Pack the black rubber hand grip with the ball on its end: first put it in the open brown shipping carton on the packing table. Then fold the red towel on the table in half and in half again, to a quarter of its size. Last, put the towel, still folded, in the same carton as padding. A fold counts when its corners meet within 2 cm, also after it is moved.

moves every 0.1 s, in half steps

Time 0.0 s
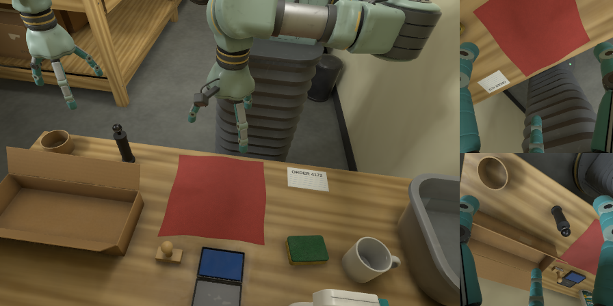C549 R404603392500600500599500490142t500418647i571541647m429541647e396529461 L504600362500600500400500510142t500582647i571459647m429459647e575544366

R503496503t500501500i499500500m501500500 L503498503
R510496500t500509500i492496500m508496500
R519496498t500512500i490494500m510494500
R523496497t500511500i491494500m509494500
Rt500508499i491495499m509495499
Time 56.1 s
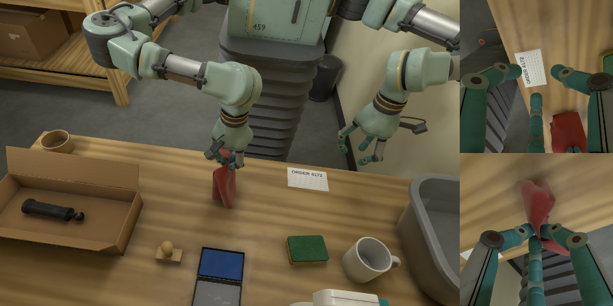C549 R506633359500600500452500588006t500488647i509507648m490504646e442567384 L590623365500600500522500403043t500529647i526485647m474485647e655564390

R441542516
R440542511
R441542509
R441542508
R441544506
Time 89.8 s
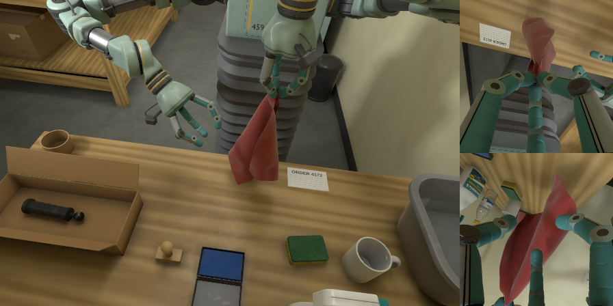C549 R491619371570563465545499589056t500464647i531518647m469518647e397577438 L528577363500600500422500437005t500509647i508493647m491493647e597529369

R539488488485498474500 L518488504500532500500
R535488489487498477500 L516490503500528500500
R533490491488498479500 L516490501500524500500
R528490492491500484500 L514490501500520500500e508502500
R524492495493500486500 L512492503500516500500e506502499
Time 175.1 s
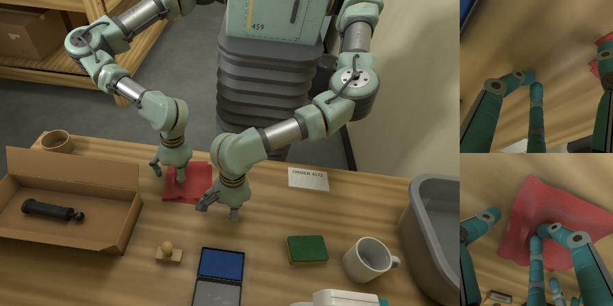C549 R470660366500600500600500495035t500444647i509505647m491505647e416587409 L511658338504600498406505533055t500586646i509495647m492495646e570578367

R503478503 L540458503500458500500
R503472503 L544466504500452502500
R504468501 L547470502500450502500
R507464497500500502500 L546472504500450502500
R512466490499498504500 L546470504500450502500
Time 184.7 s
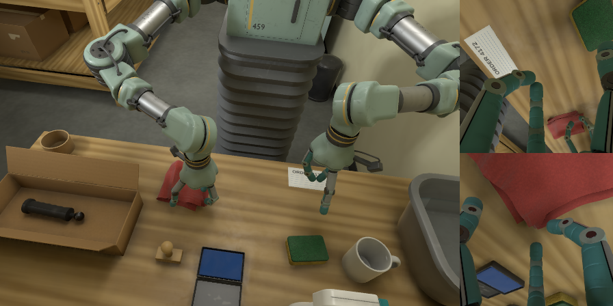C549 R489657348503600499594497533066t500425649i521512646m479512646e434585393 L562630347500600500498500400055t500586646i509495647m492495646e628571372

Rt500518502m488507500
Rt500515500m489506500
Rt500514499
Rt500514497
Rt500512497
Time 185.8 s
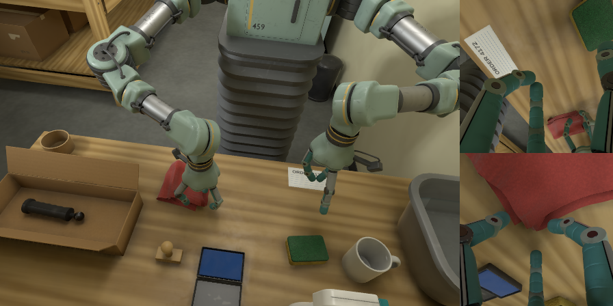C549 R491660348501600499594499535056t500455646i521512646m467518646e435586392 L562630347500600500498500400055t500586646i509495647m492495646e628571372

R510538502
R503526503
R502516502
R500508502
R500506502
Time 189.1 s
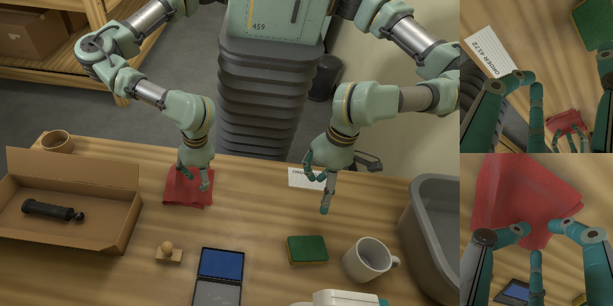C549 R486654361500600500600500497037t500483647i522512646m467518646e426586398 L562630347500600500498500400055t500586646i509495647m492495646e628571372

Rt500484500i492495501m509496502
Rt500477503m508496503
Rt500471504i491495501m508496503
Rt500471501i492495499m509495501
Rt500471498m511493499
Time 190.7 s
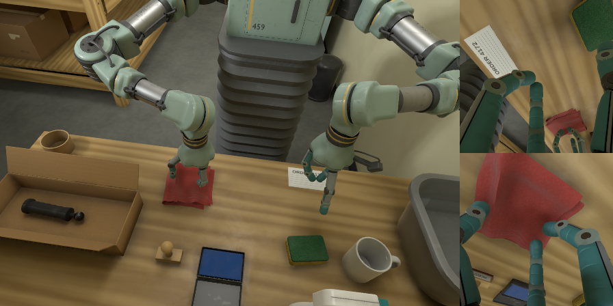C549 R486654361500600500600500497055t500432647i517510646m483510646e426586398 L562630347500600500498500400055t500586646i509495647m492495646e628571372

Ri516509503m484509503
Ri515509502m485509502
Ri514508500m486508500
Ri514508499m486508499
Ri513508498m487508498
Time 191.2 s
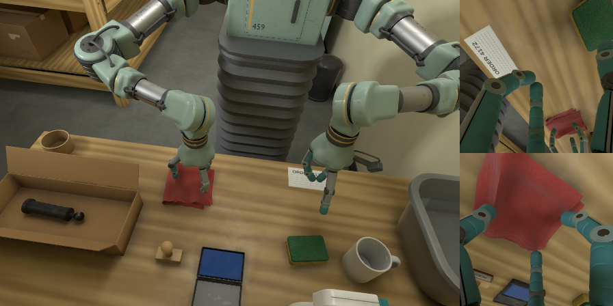C549 R486654361500600500600500497085t500438647i539523649m461522649e426586398 L562630347500600500498500400055t500586646i509495647m492495646e628571372

Ri513508498m487508498
Ri510506498m490506498
hold
hold
hold
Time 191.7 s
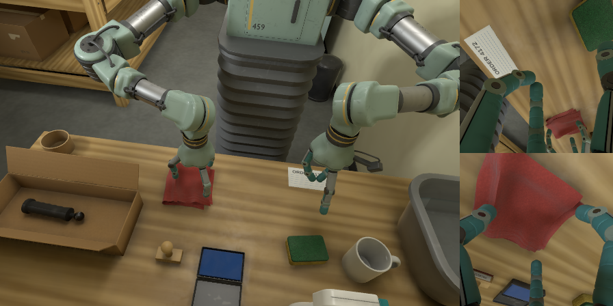C549 R486654361500600500600500497106t500438647i553531647m447531647e426586398 L562630347500600500498500400055t500586646i509495647m492495646e628571372

Li508495499m492495499
Li509495500m491495500
Li519489506m481489506
Li519489505m481489505
Li520489504m480489504
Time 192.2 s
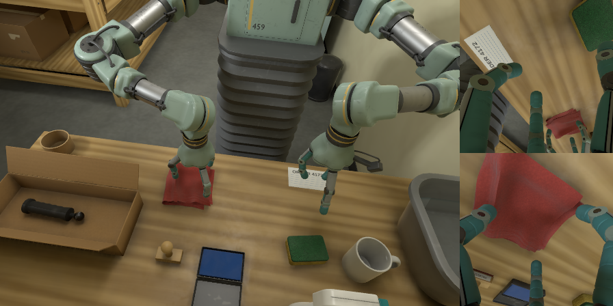C549 R486654361500600500600500497107t500438647i553531647m447531647e426586398 L562630347500600500498500400080t500586646i525485651m475486651e628571372

Li520488502m480488502
Li520488500m480488500
Li520488498m480488498
Li520488496m480488496
Li519489495m482490496
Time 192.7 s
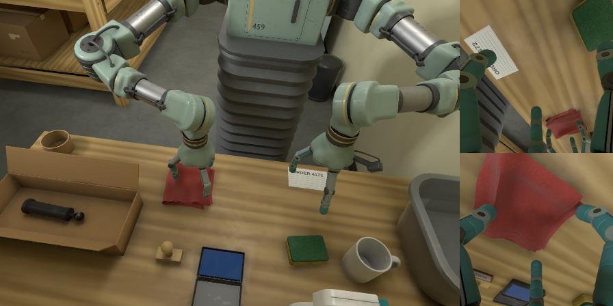C549 R486654361500600500600500497107t500438647i553531647m447531647e426586398 L562630347500600500498500400130t500585646i558466650m442466650e628571372

Lt500499500i514492496m487493497
Lt500498500i510494497m491495498
Lt500497500m493496498
hold
R497496503 L487504501498498500500
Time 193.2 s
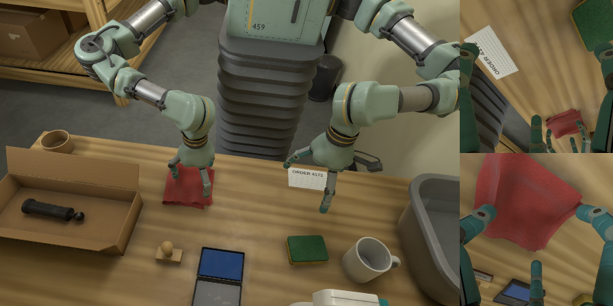C549 R486654361500600500600500497107t500438647i553531647m447531647e426586398 L562630347500600500498500400142t500582646i571459647m429459647e628571372

R491496502501502504500 L467516503498494500500
R479494504502502509500 L438532501498490498500
R463494502503504513500 L414544502499486496500
R446492503502506517500 L398552500497484495500
R434490502504508521500 L389556500497482495500
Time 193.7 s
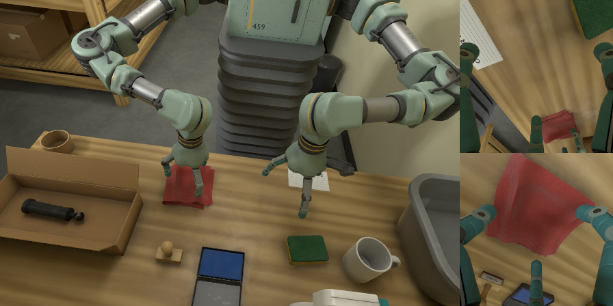C549 R479653361492600502600508494107t500438647i553531647m447531647e425583398 L548638347502600499507499400142t500582646i571459647m429459646e616575368

R425490504505508526500 L387558500497484495500
R423490504505508526500 L389560500497486497500
R425496504505506524500 L393562501498490498500
R434504502502504517500 L395564502
R446510503501504513500 L403562501498496500500
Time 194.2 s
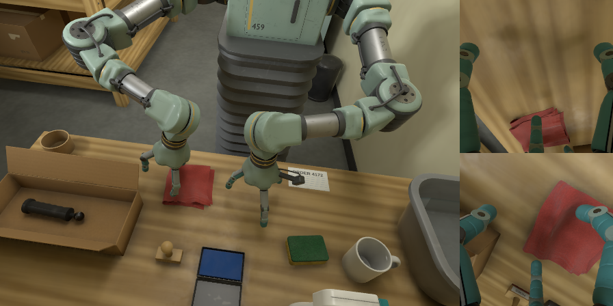C549 R463653362477597505597523490107t500438647i553531647m447531647e422578399 L525652346505600499515498401142t500582646i571459647m429459646e592584366

R461510502500502508500 L416554502
R477506501 L438540503
R489502502 L467522503
hold
hold
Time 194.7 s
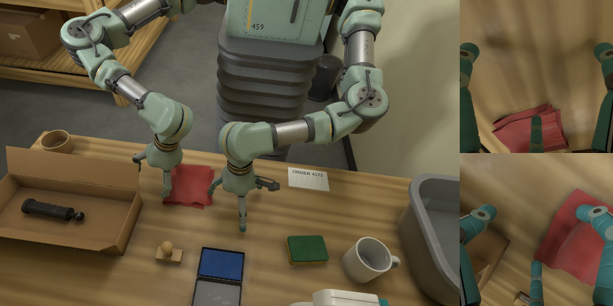C549 R459655362475597505596526490107t500438647i553531647m447531647e421578401 L515659346505600498516497401142t500582646i571459647m429459646e579589369

hold
L502496502
hold
hold
R503500505 L502500502
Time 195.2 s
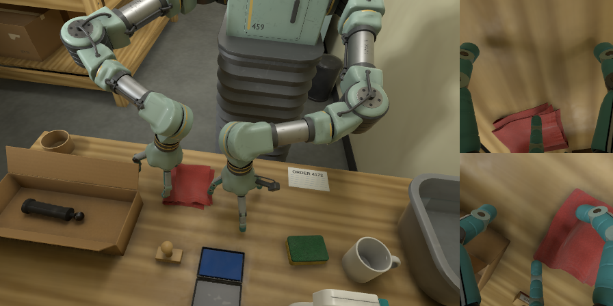C549 R459655362475597505596526490107t500438647i553531647m447531647e421578401 L515659346505600498516497401142t500582646i571459647m429459646e578589369

R503504507 L500504502
R503514507 L500510502
R501522506 L498514502
R501528504 L500518502
R503528505 L500520502
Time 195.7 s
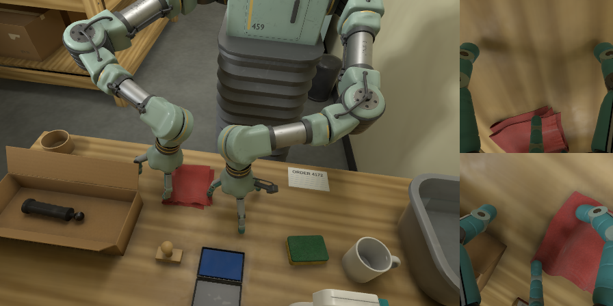C549 R458659362475597505596526490107t500438647i553531647m447531647e421580401 L514661346505600498516497401142t500582646i571459647m429459646e577591369

R503522503 L502516502
R503516503 L502510502
R502508502
L503502503
R500502502
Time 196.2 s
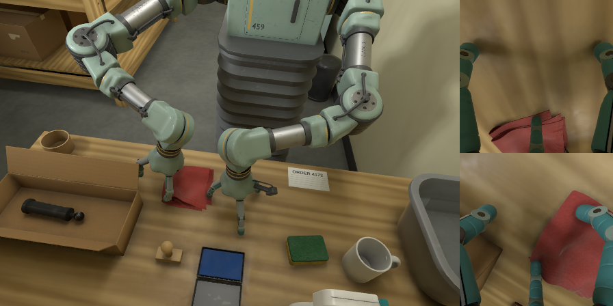C549 R459661362475597505596526490107t500438647i553531647m447530647e422583402 L514663346505600498516498401142t500582646i571459647m428459646e577592370

hold
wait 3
L500500498
L499500496500504498500
L496500489500508498500
L493500484498510498500
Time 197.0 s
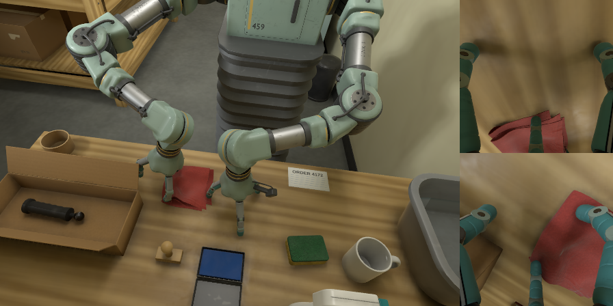C549 R459661362475597505596525490107t500438647i553531647m447530647e421583402 L514663345504600499514498401142t500582646i571459647m428458646e576592370

L490500481498512500500
L486500479498514500500
L486500479498514500500m501502501
L486498481498514498500
L489498485498510498500
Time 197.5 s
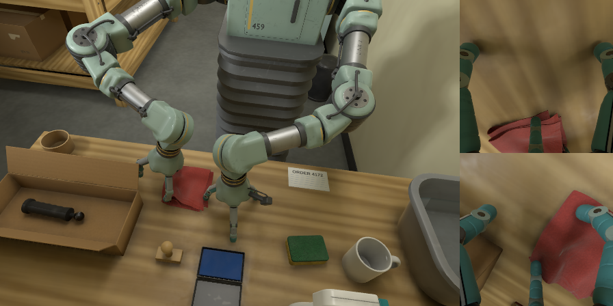C549 R459661362475597505596525490107t500438647i553531647m447530646e421583402 L511664341504600498504498400142t500582646i571459647m428457646e572591371

L494500490
L497500495
L500500498498502500500
L502500498
hold
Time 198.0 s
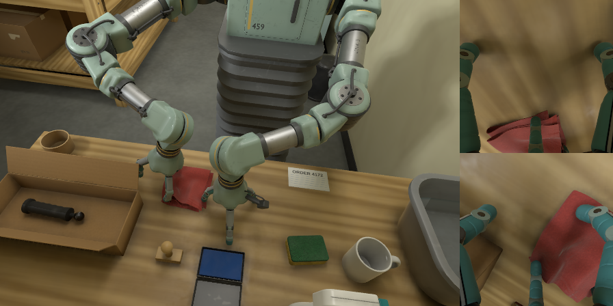C549 R459661362475597505596525490107t500438647i553531647m447530646e421583402 L510663339504600498501498400142t500582646i571459647m428457646e570590371

hold
hold
L502500500500498498500
hold
L498500500500496498500
L497500497498494498500
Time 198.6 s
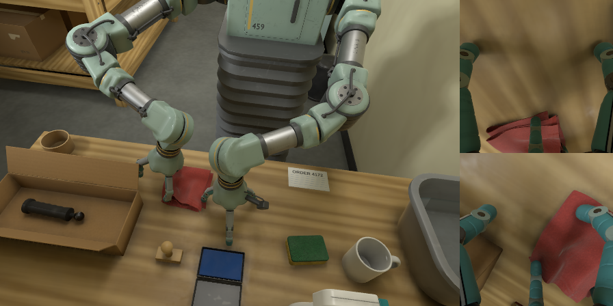C549 R459661362475597505596525490107t500438647i553531647m447530646e421583402 L509664339504600498502498400142t500582646i571459647m428457646e569590371

L495500497498492500500
L493500496498492500500
hold
L496500499498496498500
hold
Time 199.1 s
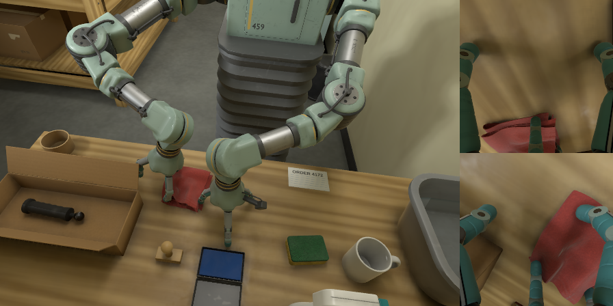C549 R459661362475597505596525490107t500438647i553531647m447530646e421583402 L508664338504600498506498400142t500582646i571459647m428457646e567590372

hold
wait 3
R502496502
R501490504
R503478505
R503468505
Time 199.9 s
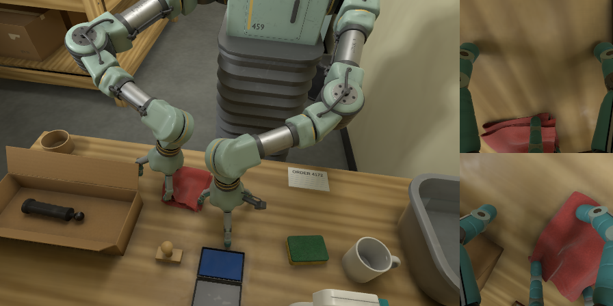C549 R459660363475597505596526490107t500438647i553531647m447531647e421582402 L508664338504600498506498400142t500582646i571459647m428457646e566590372

R505460503
R505460505
R505466505
R503474505
R502484502
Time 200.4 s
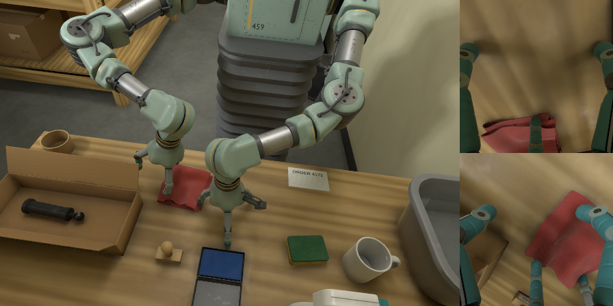C549 R459653363475597505596526490107t500438647i553531647m447531647e420578401 L508663338504600498506498400142t500582646i571459647m428457646e566590372

R502490500
hold
hold
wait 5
Rt500497502i505503501m496502502
Rt500487498i514508497
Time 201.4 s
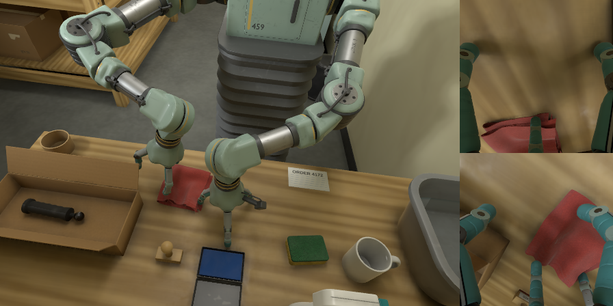C549 R459653363475597505596526490109t500437647i554532647m446531647e420578401 L508663338504600498506498400142t500582646i571459647m428457646e566590372

Rt500478494i520511494m495503501
Rt500478493i519511493m494504500
Rt500485495i515508494m493504500
Rt500491497i510506495m493504499
Rt500493497i508505496m493504499
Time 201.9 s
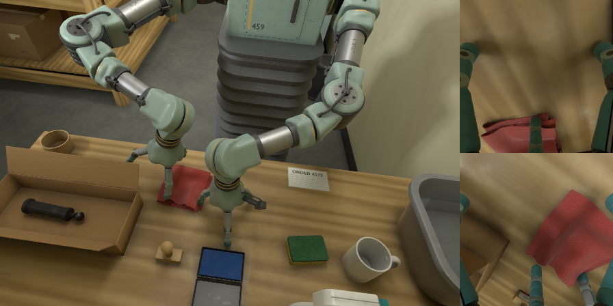C549 R459653363475597505596526490142t500410640i580546639m435538648e420578401 L508663338504600498506498400142t500582646i571459647m428457646e566590372

Rt500493497i507504497m493504499
Rt500492496i506503498m495503499
Rt500490495i505503497
Rt500490494i506503496
Rt500494496i505503496
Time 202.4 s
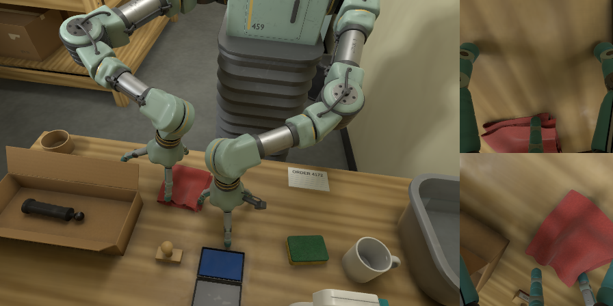C549 R459653363475597505596526490142t500395633i589551634m429541647e420578401 L508663338504600498506498400142t500582646i571459647m428457646e566590372

hold
hold
R509498498501498494500
R515498495503496488500
R522500493502492482500
R524500493502490480500
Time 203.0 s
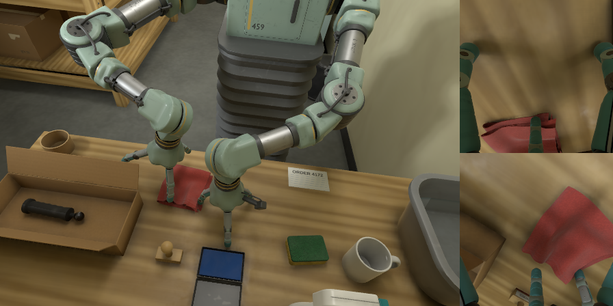C549 R461653362480598506597521492142t500394632i592553632m429541647e420578402 L508664338504600498506498400142t500582646i571459647m428457646e566590372

R526502491501490478500
R526502491501490476500
R527502490501490476500
R524502491501490478500
R526510493502492482500
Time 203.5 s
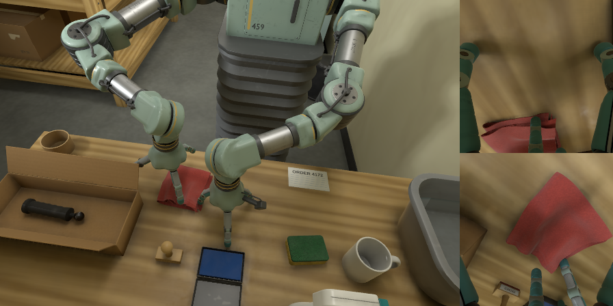C549 R467654360495600506600505499142t500394632i592553632m429541647e419581404 L508663338504600498506498400142t500582646i571459647m428457646e566590372

R528518496501494488500
R528524502
R525524506
R521518507
R517514508
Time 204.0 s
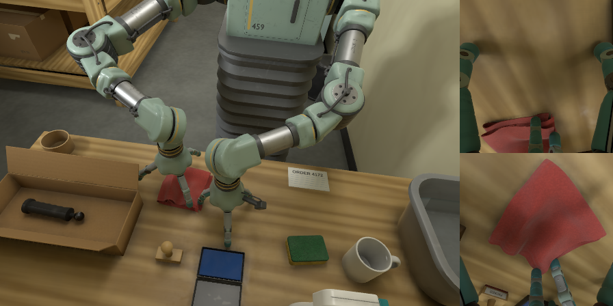C549 R472659360500600507600499502142t500394632i592553632m429541647e421585403 L508664338504600498506498400142t500582646i571459647m428457646e566590372

hold
R507502504
hold
hold
hold
R502500502
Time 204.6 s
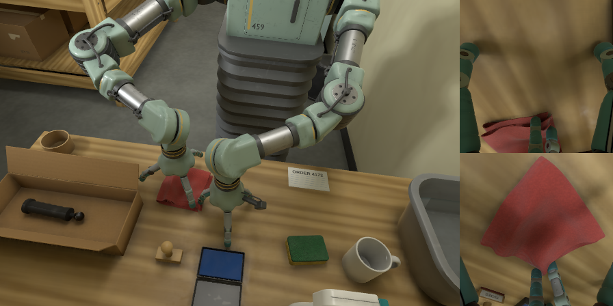C549 R473660360500600507600499502142t500394632i592553632m429541647e422586403 L508664338504600498506498400142t500582646i571459647m428457646e566590372

R502502502
R501508504
R501510504
R503510505
R503508503
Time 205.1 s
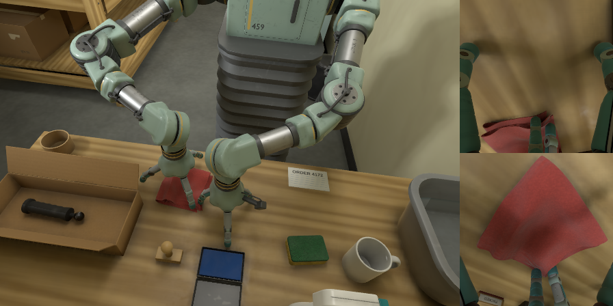C549 R473662361501600507600499502142t500394632i592553632m429541647e422587403 L508663338504600498506498400142t500582646i571459647m428457646e566590372

R503504503
hold
hold
R502500502
R502502500
R504502501
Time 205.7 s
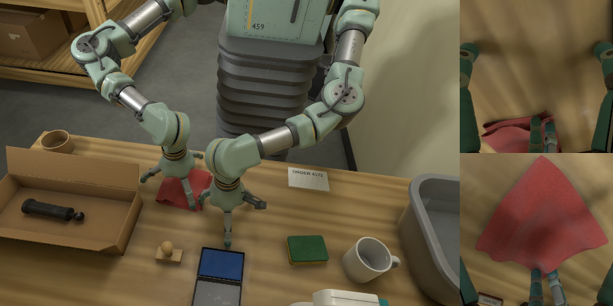C549 R473663361501600506600499502142t500394632i592553632m429541647e422588403 L508663338504600498506498400142t500582646i571459647m428457646e566590372

R508500500
R512500501
R515500499
R515500499
hold
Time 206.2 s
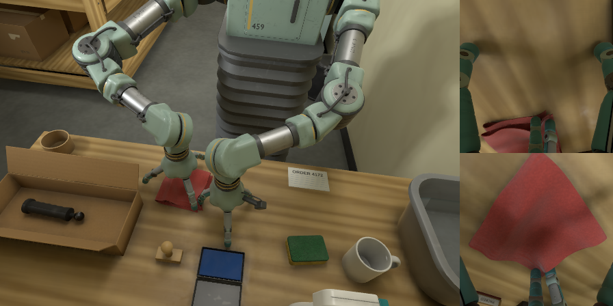C549 R474663360501600506600499502142t500394632i592553632m428540647e423588403 L508663338504600498506498400142t500582646i571459647m428457646e566590372

R508500502
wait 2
L503496503
L503490503
L507484504500496500500
L513480505500492500500
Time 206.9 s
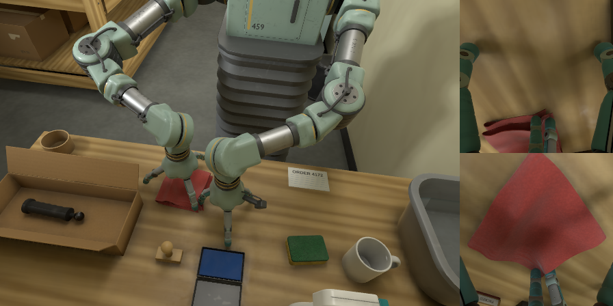C549 R475663360501600506600499502142t500394632i592553632m428540647e423588402 L508663338504600498506498400142t500582646i571459647m429458646e567589371

L525480508500484500500
L533484507498478500500e534508495
L539490507500472500500e534512495
L538498502500468500500
L531500501500470500500
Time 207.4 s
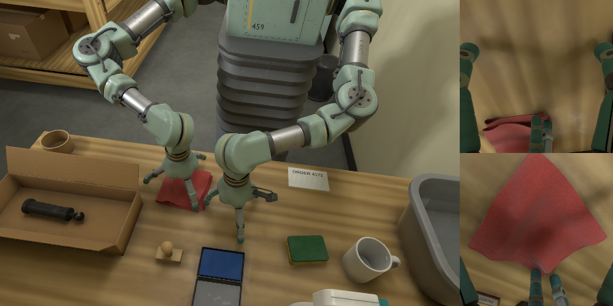C549 R475663360501600506600499502142t500394632i592553632m428541646e423589402 L514660339505600498522497402142t500582646i571459647m429459647e574590370

L521502498500476500500
L513500499500486500500
hold
hold
hold
hold
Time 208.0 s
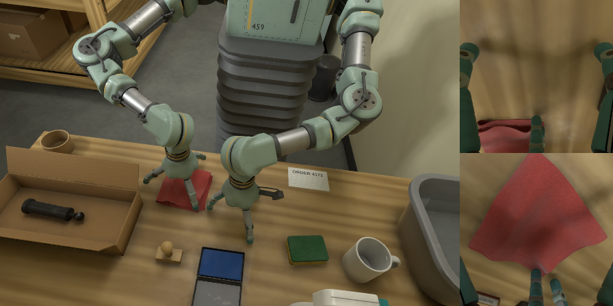C549 R475663360501600506600499502142t500394632i592553632m428541646e423588402 L516661338505600499532498405142t500582646i571459647m429459647e576591370

hold
L503496503
hold
hold
L504496501
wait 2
L501504506
L497510512
L495514515
L491510512
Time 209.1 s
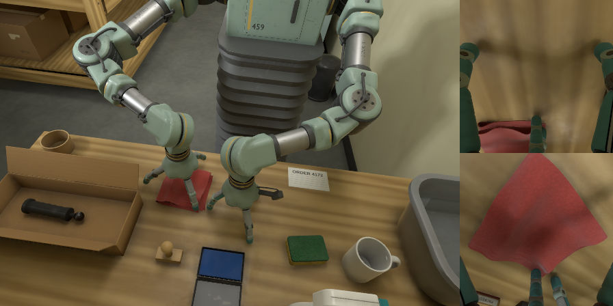C549 R475663360501600506600499502142t500394632i592553632m428541646e423588402 L516662339505600499532498405142t500582646i571459647m429459647e576592370

L490504508
L487500505
L485498503
L485498503
L487498501
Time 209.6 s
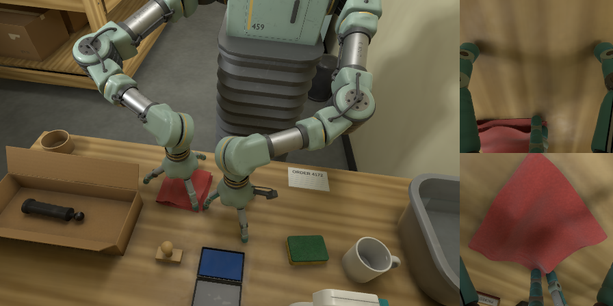C549 R475663360501600506600499502142t500394632i592553632m428541646e423588402 L513663340505600499532498405142t500582646i571459647m429459647e573592371

L491498502
hold
hold
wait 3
R503492503
R502484502
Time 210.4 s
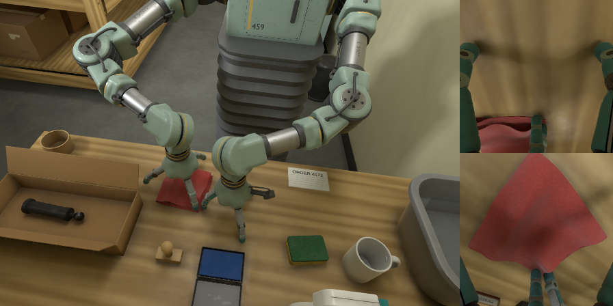C549 R475663360501600506600499502142t500394632i592553632m428541646e423588402 L511663340505600499532498405142t500582646i571459647m430460647e571592371

R497476505
R490472510
R484480515
R484492517
R489508512
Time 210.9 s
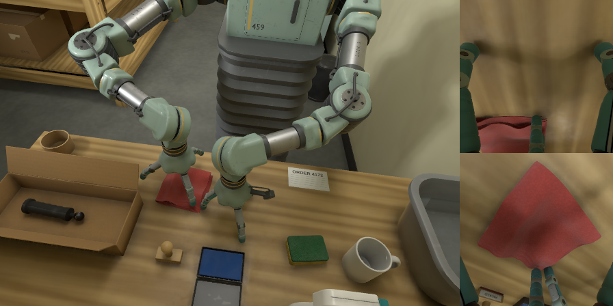C549 R473659362500600507600499502142t500394632i592553632m429541647e421586404 L511663340505600499532498405142t500582646i571459647m429459647e571592371

R494518509
R499516504
R499506504
R497488503
R490474506
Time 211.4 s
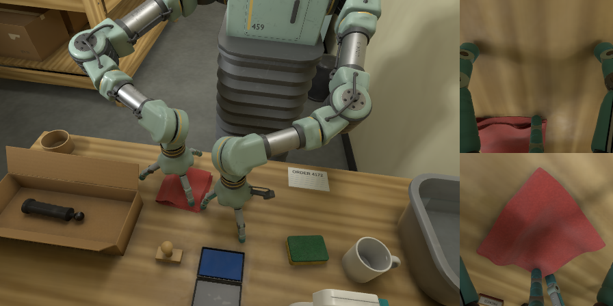C549 R472662363500600507600499502142t500394632i592553632m429541647e420587405 L511663340505600499532498405142t500582646i571459647m429459647e571592371

R480474508
R471484512
R475500511
R482512508
R492516507
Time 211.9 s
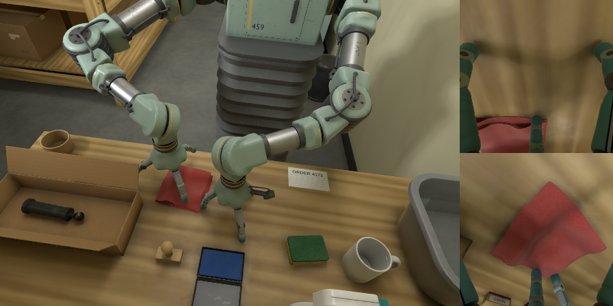C549 R467660364501600507600499502142t500394632i592553632m429541647e417585408 L511663340505600499532498405142t500582646i571459647m429459647e571592371

R497516503
hold
hold
hold
hold
L508496502
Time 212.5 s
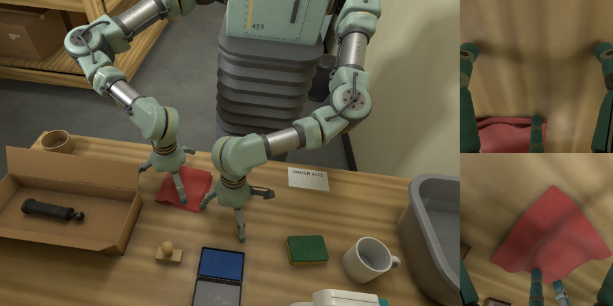C549 R466662364501600507600499502142t500394632i592553632m429541647e417587408 L511663340505600499532498405142t500582646i571459647m429459647e571592371

R503496503 L514492503
R503482503 L524484503
R508468500500502500500 L536474506
R528458494498510502500 L552458515
R552456487496520501500e526486467 L565448529
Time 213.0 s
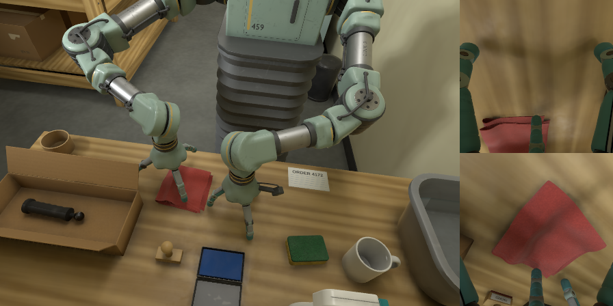C549 R468658364501600506600500499142t500394632i592553632m429541647e417585408 L517659341505600499532497405142t500582646i571459647m429459647e578591369

R574464481493526503500 L577442539
R583470475491530502500 L580444546
R578478478491528502500 L570452544
R565482484492524500500 L553462538
R541488491 L533474526
